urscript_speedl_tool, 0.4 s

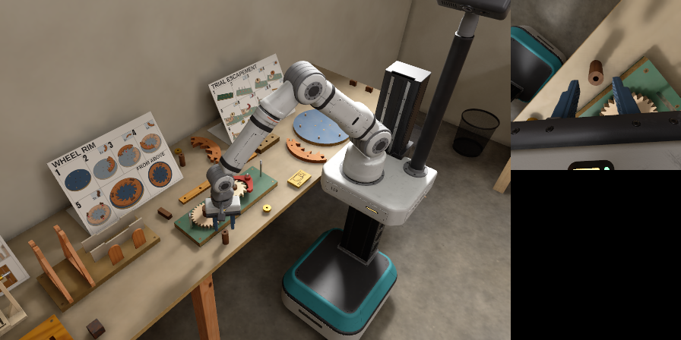R -104 1047 870, 0 100 0, -99 0 -13, 44. Base. Camera 1113, 0 67 74, 100 0 0

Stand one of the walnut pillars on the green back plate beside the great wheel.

speedl(in_tool([0.001, 0.001, 0.044, 0.00, 0.00, -0.02]), a=5)
rq_move(174)
set_base([0.000, 0.000, 0.000])
